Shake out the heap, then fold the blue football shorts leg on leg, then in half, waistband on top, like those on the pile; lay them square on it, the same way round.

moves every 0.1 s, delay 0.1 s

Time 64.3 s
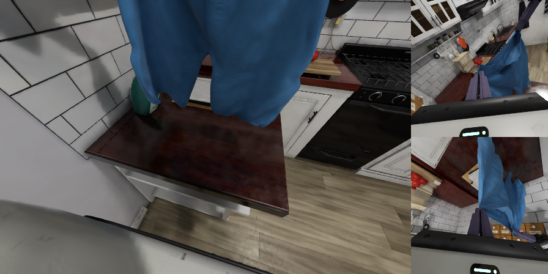C549 R546471341468567568409499458003e588489260 L470468369582530548538533414003e390493281 E514549

hold
hold
hold
hold
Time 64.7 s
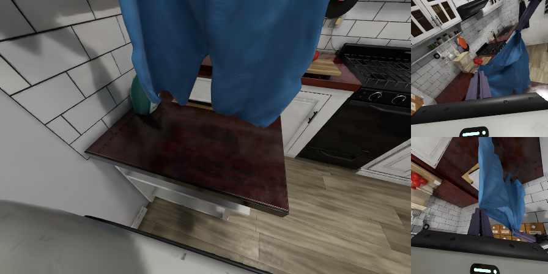C549 R546472341468567568409499458003e588489260 L470468369582530548539533414003e390493281 E514549

hold
hold
hold
hold
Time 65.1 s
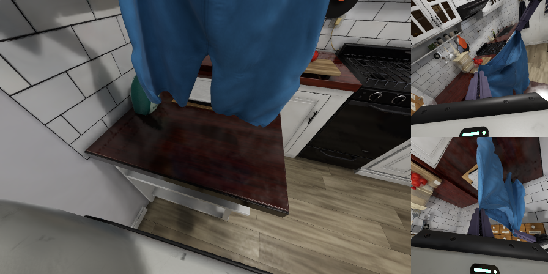C549 R546471341468567568409499458003e588489260 L470468369582530548539533414003e390493281 E514549

hold
hold
hold
hold
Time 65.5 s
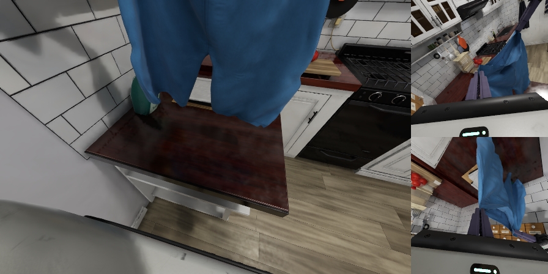C549 R546471341468567568409499458003e588489260 L470468369582530548539533414003e390493281 E514549

hold
hold
hold
hold
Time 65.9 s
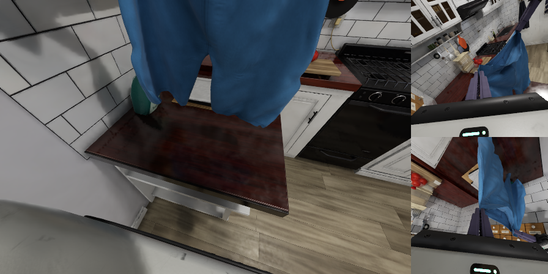C549 R546471341468567568409499458003e588489260 L470468369582530548539533414003e390493281 E514549

hold
hold
hold
hold
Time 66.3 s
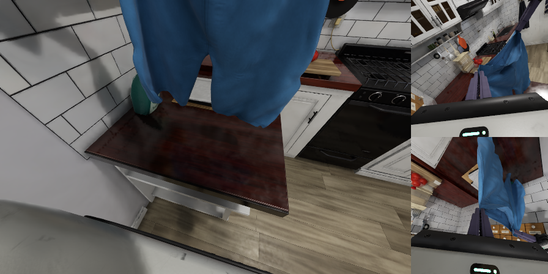C549 R546471341468567568409499458003e588489260 L470468369582530548539533414003e390493281 E514549

hold
hold
hold
hold
